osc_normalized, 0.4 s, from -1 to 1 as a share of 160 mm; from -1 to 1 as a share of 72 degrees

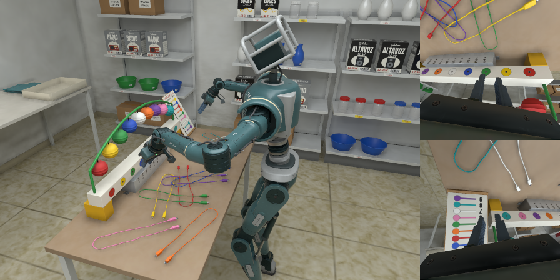R 498 -334 194, 52 23 -83, -40 92 0, 23. L 504 345 207, 53 -21 -82, 36 93 0, 23. Base. Camera -105 1307 890, 28 -84 -46, -95 -31 -1

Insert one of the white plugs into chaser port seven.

[-0.007, 0.471, -0.282, 0.000, 0.002, 0.146, 0.59, 0.000, 0.000, 0.000, 0.000, 0.000, 0.000, 0.59, 0.002, 0.000, 0.000]
